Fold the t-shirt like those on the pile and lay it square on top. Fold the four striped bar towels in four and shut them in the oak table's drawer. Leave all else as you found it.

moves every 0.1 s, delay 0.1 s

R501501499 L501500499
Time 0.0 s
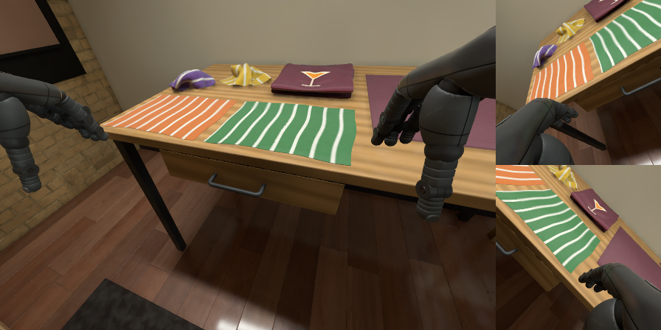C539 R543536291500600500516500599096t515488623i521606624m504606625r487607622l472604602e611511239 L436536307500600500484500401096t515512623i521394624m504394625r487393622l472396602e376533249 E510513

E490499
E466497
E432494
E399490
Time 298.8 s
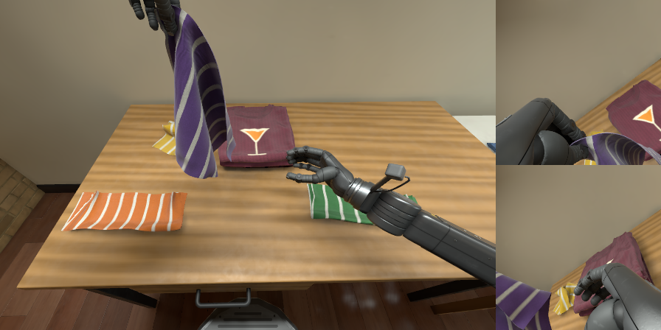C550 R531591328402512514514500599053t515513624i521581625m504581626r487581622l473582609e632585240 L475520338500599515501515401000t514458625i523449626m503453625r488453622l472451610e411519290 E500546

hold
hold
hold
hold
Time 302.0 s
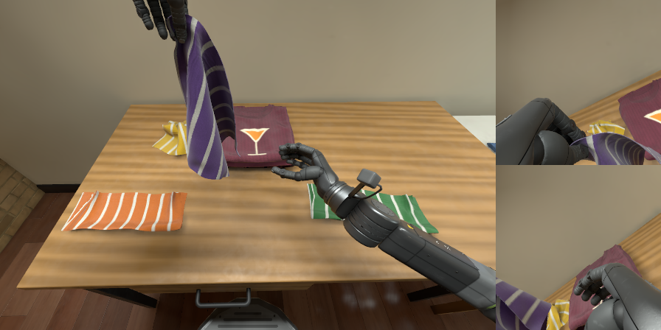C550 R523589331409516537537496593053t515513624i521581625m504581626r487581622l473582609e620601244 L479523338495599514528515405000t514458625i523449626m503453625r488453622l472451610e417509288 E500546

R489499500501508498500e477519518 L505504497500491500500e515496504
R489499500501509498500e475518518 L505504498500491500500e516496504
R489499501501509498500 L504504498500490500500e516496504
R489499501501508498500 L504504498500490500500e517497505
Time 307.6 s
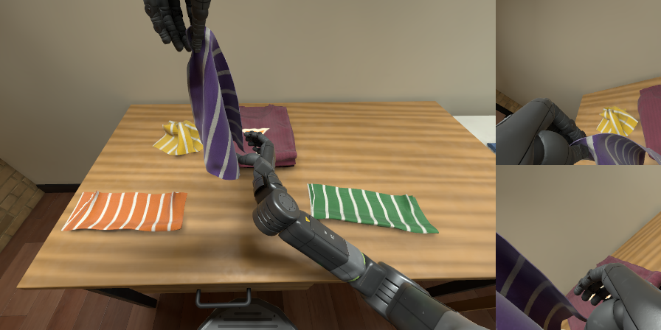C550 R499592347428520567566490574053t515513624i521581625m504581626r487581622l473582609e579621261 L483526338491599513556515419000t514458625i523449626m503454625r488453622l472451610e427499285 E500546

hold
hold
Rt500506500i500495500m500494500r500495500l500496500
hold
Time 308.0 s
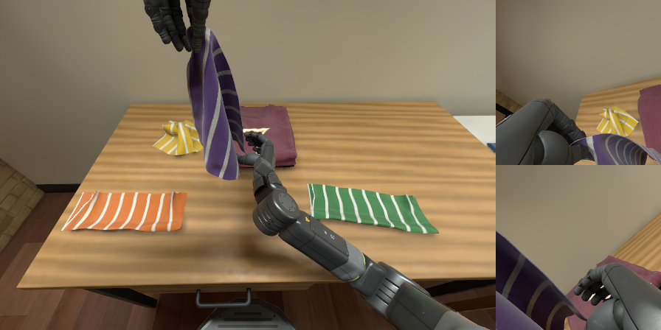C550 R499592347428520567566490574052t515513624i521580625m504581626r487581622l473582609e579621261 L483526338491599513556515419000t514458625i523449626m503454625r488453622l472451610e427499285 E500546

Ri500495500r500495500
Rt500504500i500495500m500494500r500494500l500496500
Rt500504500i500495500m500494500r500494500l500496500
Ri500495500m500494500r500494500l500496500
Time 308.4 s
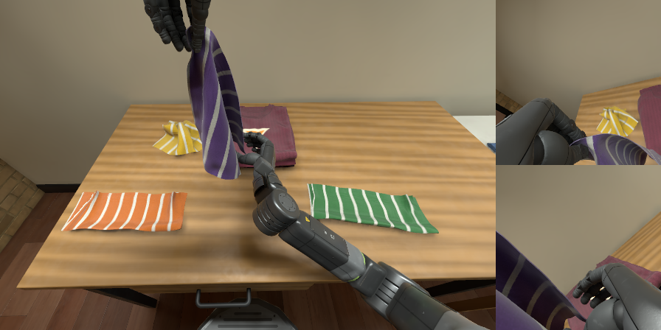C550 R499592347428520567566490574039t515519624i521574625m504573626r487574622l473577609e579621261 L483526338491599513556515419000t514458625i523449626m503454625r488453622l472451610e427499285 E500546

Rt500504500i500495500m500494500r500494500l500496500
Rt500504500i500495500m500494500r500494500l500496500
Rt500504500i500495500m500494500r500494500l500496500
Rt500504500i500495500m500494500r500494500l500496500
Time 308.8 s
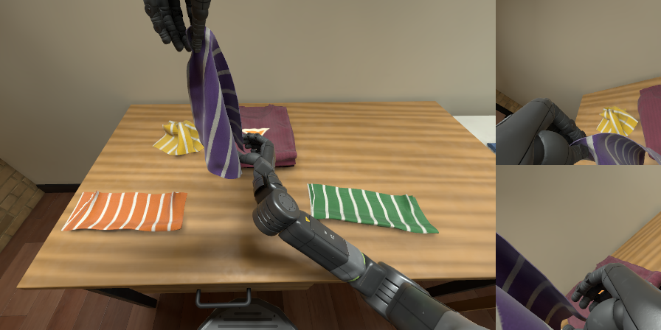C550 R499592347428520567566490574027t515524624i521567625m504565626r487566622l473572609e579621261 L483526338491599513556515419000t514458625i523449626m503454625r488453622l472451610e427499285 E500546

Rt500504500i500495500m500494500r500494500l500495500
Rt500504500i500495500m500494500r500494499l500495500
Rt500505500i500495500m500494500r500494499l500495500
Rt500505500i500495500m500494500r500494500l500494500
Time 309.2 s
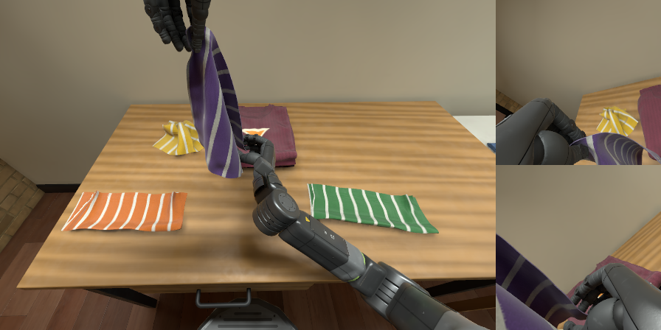C550 R499592347428520567566490574016t516528624i521561625m504558626r487559622l472566609e579621261 L483526338491599513556515419000t514458625i523449626m503454625r488453622l472451610e427499285 E500546

Rt499505500i500495500m500494500r500495500l500494500
Rt499505500i500495500m500495499r500495500l500494500
Rt500505500i500494500l500494500
Rt500505500i500494500m500497500r500496500l500494500
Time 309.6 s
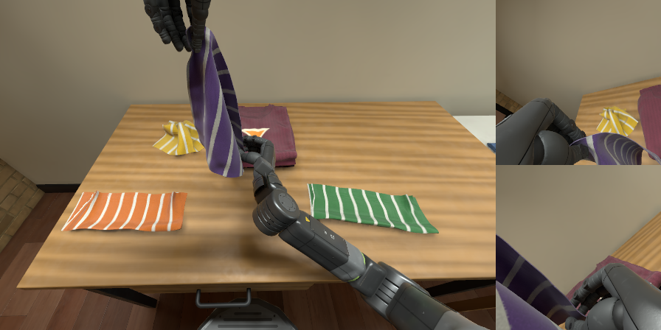C550 R499592347428520567566490574004t515534625i521556626m504551625r487553622l472559610e579621261 L483526338491599513556515419000t514458625i523449626m503454625r488453622l472451610e427499285 E500546

Rt500505500i500494499m500496500r500495500l500494500
Rt500505500i500494498l500494500
Rt500506500l501494500
Rt500508499
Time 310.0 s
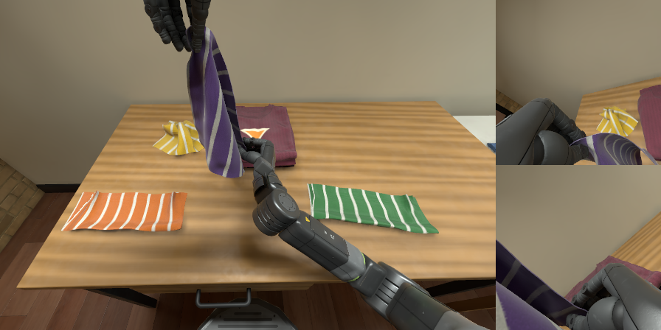C550 R499592347428520567566490574000t515537625i521550625m504549626r487548622l472552610e579621261 L483526338491599513556515419000t514458625i523449626m503454625r488453622l472451610e427499285 E500546

Rt501509497m500497498
Rt502519493i499491497m501493497
Rt503529487i498485494m501490495
Rt503531485i498484493
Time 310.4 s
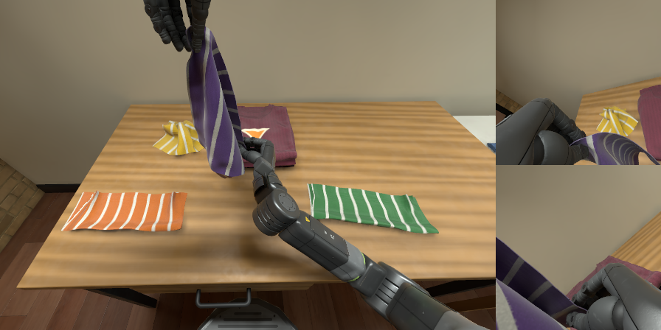C550 R499592347428520567566490574000t515539625i522551626m504549626r487547622l473549610e579621261 L483526338491599513556515419000t514458625i523449626m503454625r488453622l472451610e427499285 E500546

hold
hold
hold
hold
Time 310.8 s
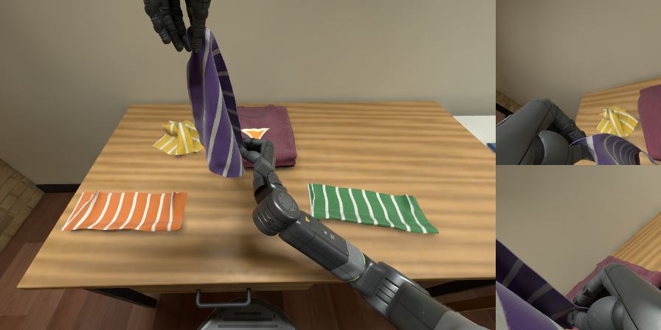C550 R499592347428520567566490574000t515542624i520551626m502547626r487547622l473549610e579621261 L483526338491599513556515419000t514458625i523449626m503454625r488453622l472451610e427499285 E500546

hold
hold
hold
hold
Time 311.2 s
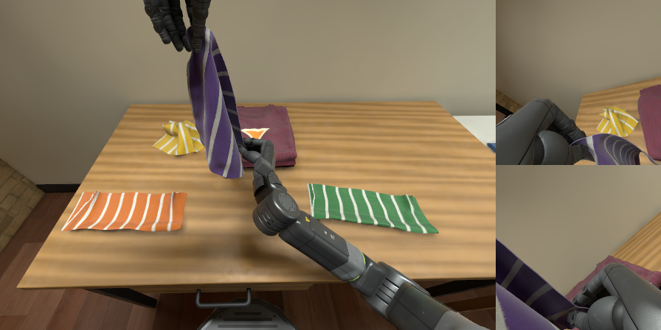C550 R499592347428520567566490574000t515542624i520551626m502547626r487547622l473549610e579620261 L483526338491599513556515419000t514458625i523449626m503454625r488453622l472451610e427499285 E500546

hold
hold
hold
hold
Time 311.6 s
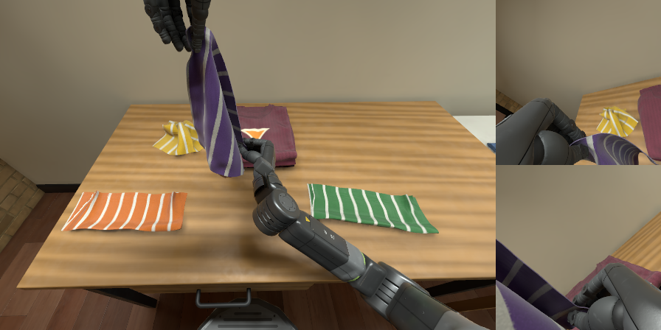C550 R499592347428520567566490574000t515542624i520551626m502547626r487547622l473549610e579620261 L483526338491599513556515419000t514458625i523449626m503454625r488453622l472451610e427499285 E500546

R500500499
hold
hold
hold
hold
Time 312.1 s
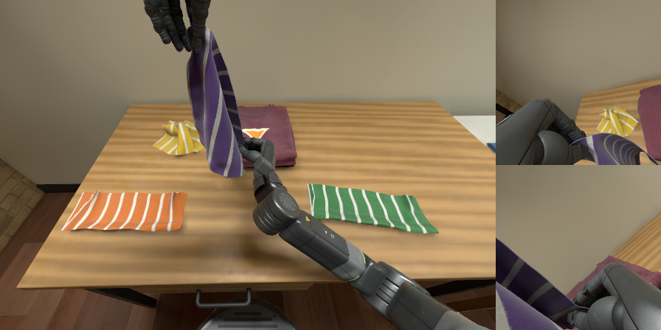C550 R499591347428520567566490574000t515542624i520551626m502547626r487547622l473549610e579620261 L483526338491599513556515419000t514458625i523449626m503454625r488453622l472451610e427499285 E500546

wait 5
R503499497498499498500 L498501497499501499500
R507497497496497496500 L495501497499502499500e499503502
R512495496495496493500 L492501498499503499500e495501499
R514495495494495491500 L491501498499504499500e493502499
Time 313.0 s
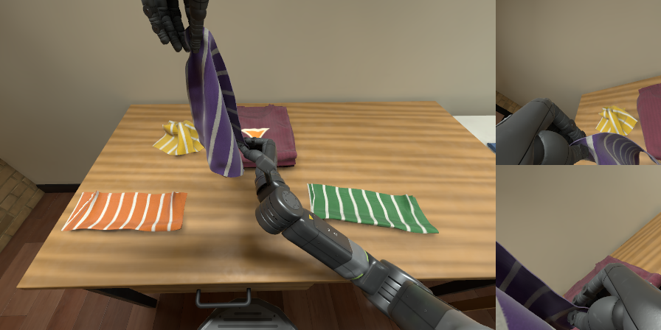C550 R501591347427525564564490576000t515542624i520551626m502547626r487547622l473549610e583618263 L482527338492599512555514417000t514458625i523449626m503454625r488453622l472451610e425498283 E500546

R515493495493494490500i499483492 L491502497498505499500e492505501
R515493495492494490500 L490503498499505499500e492506501
R516492494493494490500 L490503498499505499500e492505501
R515492493493494489500i496483493 L491504498499505499500e493505501
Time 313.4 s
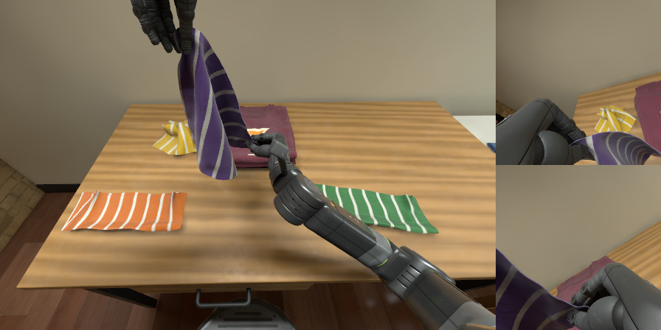C550 R507588345427541555557490582000t516543624i524551626m502546625r487547622l473549610e592610269 L478527338494599511549512414000t514458625i523449626m503453625r488453622l472451610e419498280 E500546

R515491493494494489500i495484493 L492504497499505499500
R515491492494494489500 L492505497499505500500
R514491492494494489500i498483492 L492504497499505500500
R514490492494494489500 L493505497499505499500
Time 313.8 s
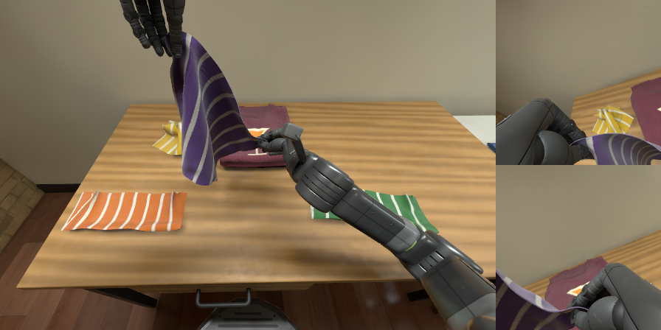C550 R514585342430555545548490587000t515543624i522551626m503546625r487547622l473549610e600601273 L474529338495599510543511410000t514458625i523449626m503453625r488453622l472451610e414499278 E500546

R514490492494494489500 L493505497500505499500
R514489491495494489500 L493506495500505500500
R514488491495494488500 L494507493500506500500
R514487490495494488500 L494508491500506500500
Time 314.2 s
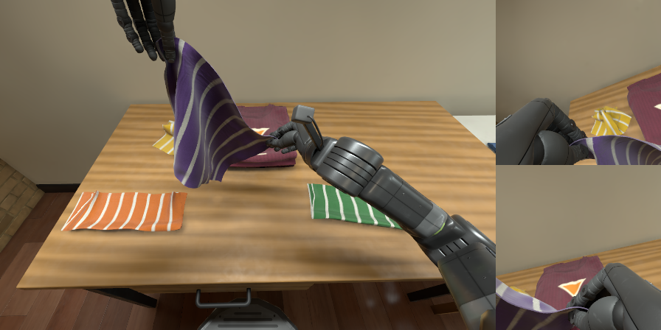C550 R520581339436569535539490591000t516543624i523551626m503546625r487547622l473549610e606592277 L471531337496599510537510408000t514458625i523449626m503453625r488453622l472451610e409502277 E500546

R514486489496494488500 L494509489500506500500
R514486488496494489500t503527487 L494510487499505500500
R513486488496494488500e507476509 L495510486499506499500
R513485488496494488500 L495511485500506499500
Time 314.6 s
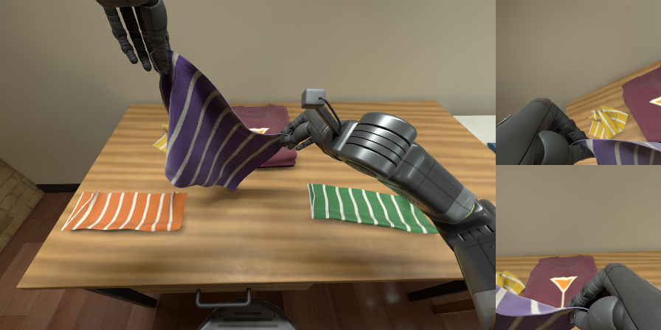C550 R526576335446580526530490595000t516543624i523551626m503546625r487547622l473549610e610582280 L469534333497599509529510405000t514458625i523449626m503453625r488453622l472451610e403505275 E500546

R512486487497494488500 L496512485500506500500
R511487487497494488500 L497513486500506500500
R510488487497495488500 L498514486499506500500
R509489487497495488500 L499515486499506500500
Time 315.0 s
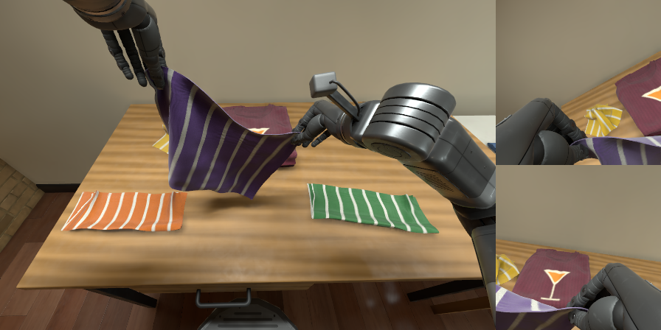C550 R532571330458589518520489597000t515543624i523551626m503546625r487547622l473549610e612573283 L467539328498599510521510403000t514458625i523449626m503453625r488453622l472451610e398508273 E500546

R508490486498495487500e501478507 L499517486500506500500
R507491485498495487500e504473505 L499519486500506500500e493512503
R507491484498495487500e505470503 L500521485500506499500
R507491484498495487500e504472502 L500522485500506499500
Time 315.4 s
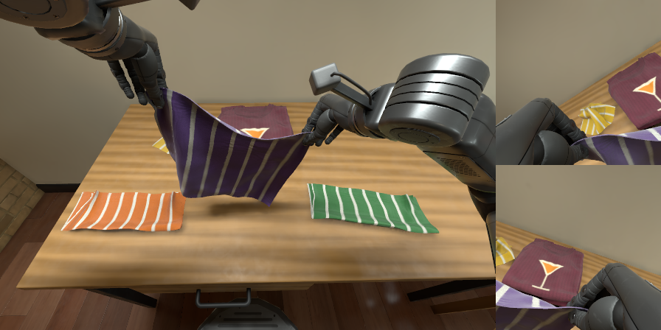C550 R536568325474595514512489599000t515544624i523551626m503546625r487547622l473549610e614562284 L467546324498599510513510401000t514458625i523449626m503453625r488453622l472451610e393512271 E500546

R507492484499495487500e503473502 L500525485500506500500e494521509
R506492484499495488500e502473500 L500525485499506500500
R504493485499496489500e500476501 L501525486499505500500
R503494486499497490500e499479501 L501521487500504500500
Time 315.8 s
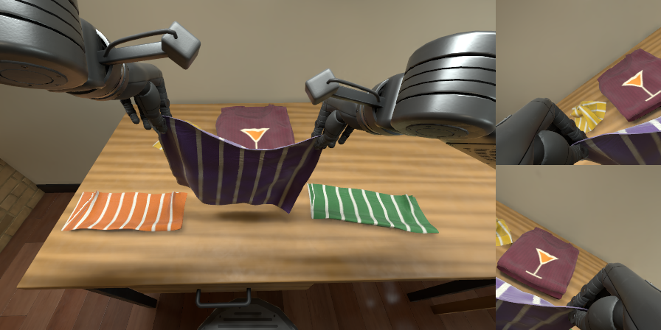C550 R540565319490599511504490599000t515544624i523551626m503546625r487547622l473549610e616550284 L467556319499600510505510401000t514458625i523449626m503453625r488453622l472451610e390517271 E500546

R502496488499497492500e498486501 L500517489500504500500
R501497491500498494500e500489500 L500512492
L501507495
hold
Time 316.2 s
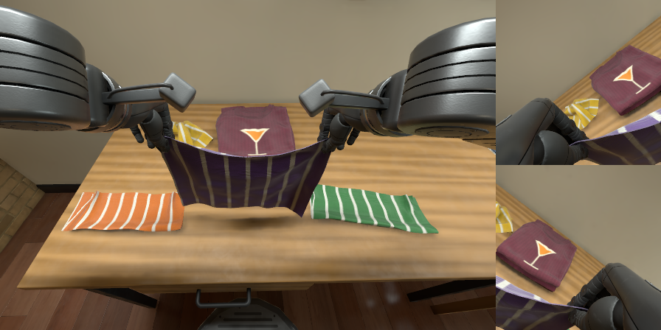C550 R541563316500599511500489599000t515544624i523551626m503546625r487547622l473549610e616543284 L466563316500600510501510400000t514458625i523449626m503453625r488453622l472451610e388520271 E500546

hold
hold
R499500497
hold
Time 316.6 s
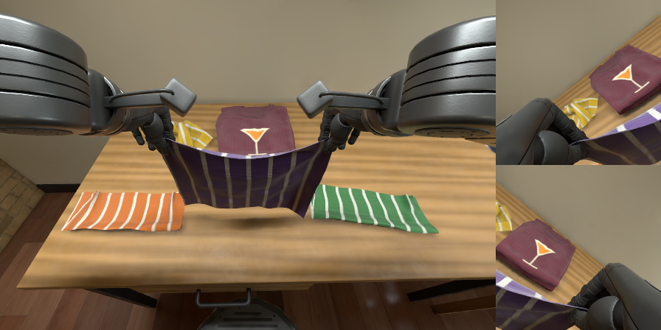C550 R541563316500599511500489599000t515544624i523551626m503546625r487547622l473549610e616543284 L467563316500600510501510400000t514458625i523449626m503453625r488453622l472451610e388520271 E500546

hold
R499499496 L501499497
hold
hold
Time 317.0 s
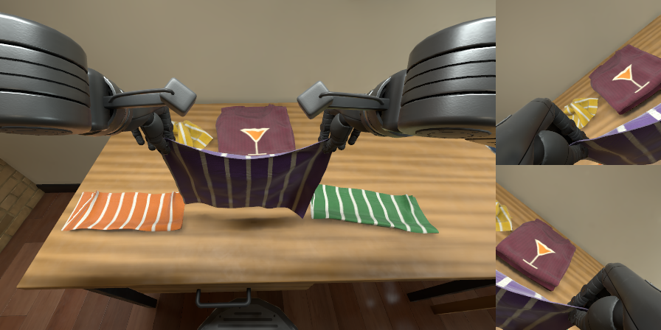C550 R541563316500599511500489599000t515544624i523551626m503546625r487547622l473549610e616543284 L467563315500600510501510400000t514458625i523449626m503453625r488453622l472451610e388520271 E500546

L501499498
hold
hold
hold
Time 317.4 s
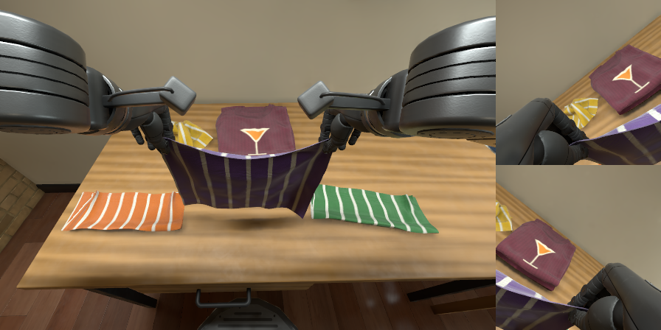C550 R541563316500599511500489599000t515544624i523551626m503546625r487547622l473549610e616543284 L467562315500600510501510400000t514458625i523449626m503453625r488453622l472451610e388520271 E500546

hold
hold
hold
R499506497 L500506497
R500512496e505508497 L499512496
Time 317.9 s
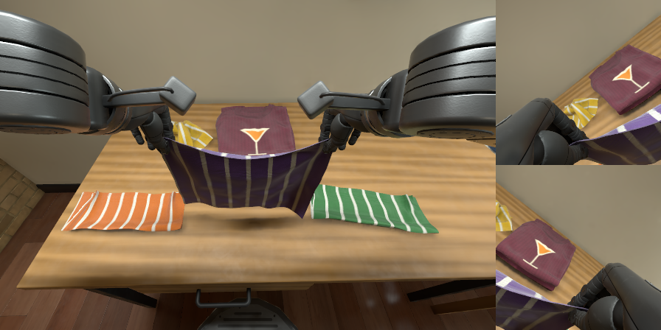C550 R541564316500599511500489599000t515544624i523551626m503546625r487547622l473549610e616543284 L466563315500600510501510400000t514458625i523449626m503453625r488453622l472451610e388520271 E500546

R502519496e507506493 L498520496
R502522497e508509493 L498524497
R501525500499500500500 L499525500
R500524503498500500500 L500524503499501500500
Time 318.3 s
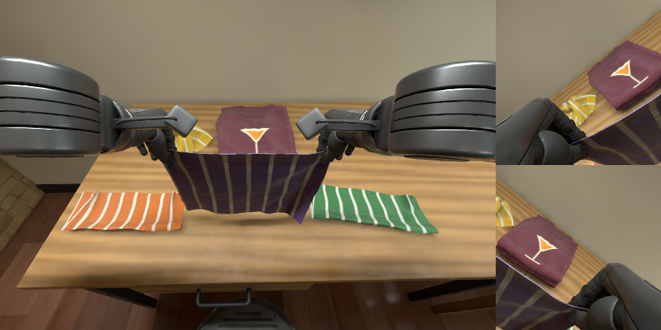C550 R542572316500599510500490599000t515544624i523551626m503546625r487547622l473549610e619545281 L466572315500600510501510400000t514458625i523449626m503453625r488453622l472451610e387524272 E500546

R500523509497500500500 L500523509497501500500
R500522514496500500500 L500522514496500500500
R500521517496500500500 L501520517496500500500
R499519517496500500500 L501519517497500500500
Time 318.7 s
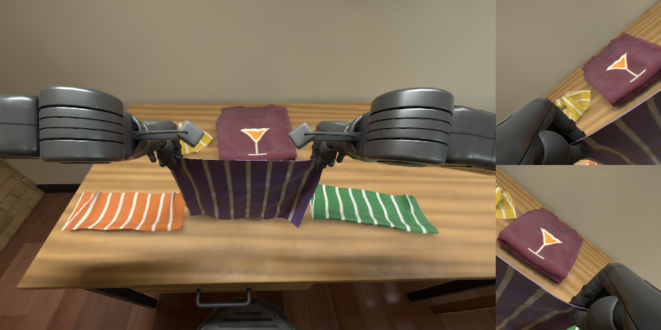C550 R542581321500600505500495600000t515544624i523551626m503546625r487547622l473549610e619551281 L466580321500600505500505400000t514457625i523449626m503453625r488453622l472451610e387529275 E500546

R499518517497500500500 L500518517497500500500
R499517518497500500500 L500518518497500499500
R499517518 L500517519498500499500
R500517518499499500500 L500518518499500500500
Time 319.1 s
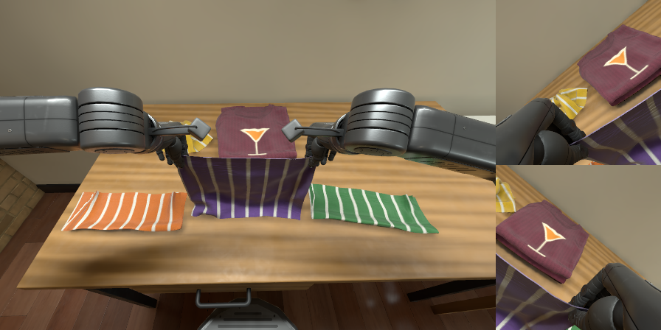C550 R542588329500600501500499600000t515544624i523551626m503546625r487547622l473549610e618555282 L465588329500600501500501400000t514457625i523449626m503453625r488453622l472451610e388534277 E500546

R500518517 L500518517e512508514
R500518517 L501518517500500500500
R499519517 L500518517
R500518517500501500500 L500518517
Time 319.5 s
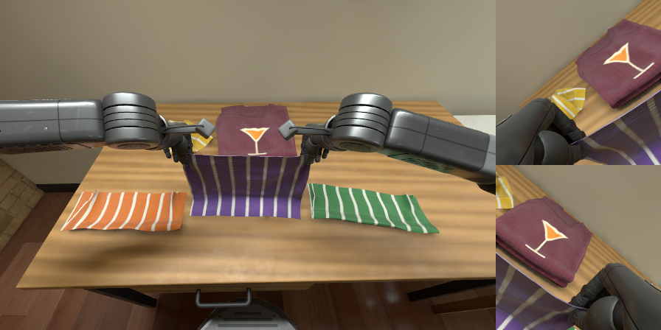C550 R542595336500600500499500600000t515544624i523551626m503546625r487547622l473549610e617558282 L465594336500600500500500400000t514457625i523449626m503453625r488453622l472451610e390536280 E500546

R499519517 L500519516
R499519517 L500519516
R500519517 L500519516
R500519516 L500519516
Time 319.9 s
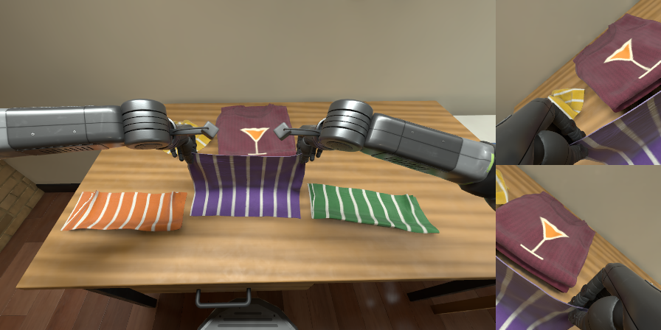C550 R542603344500600500500500600000t515544624i523551626m503546625r487547622l473549610e615562283 L465602343500600500500500400000t514457625i523449626m503453625r488453622l472451610e393540283 E500546

R500518516 L500519516
R499519515 L500520516
R500517514 L500518514
R500515512 L500515512e515508513
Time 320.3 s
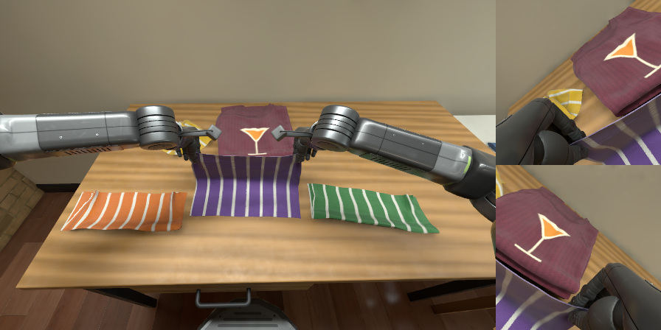C550 R542610350500600500500500600000t515544624i523551626m503546625r487547622l473549610e613566284 L465609350500600500500500400000t514457625i523449626m503453625r488453622l472451610e395544286 E500546

R500512509 L500511508
R499508506 L500508506
R500504502
hold
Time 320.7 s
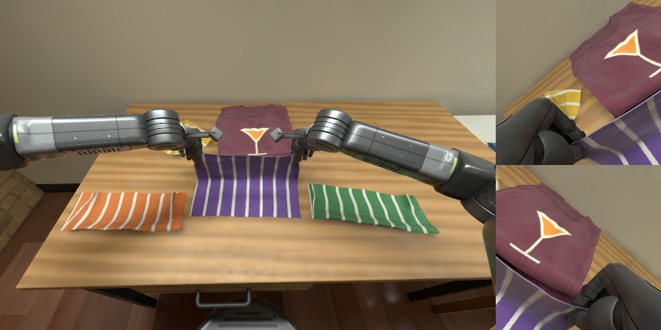C550 R542613354500600500500500600000t515544624i523551626m503546625r487547622l473549610e611567285 L465613354500600500500500400000t514457625i523449626m503453625r488453622l472451610e397545287 E500546

R500501498
hold
L500501498
hold
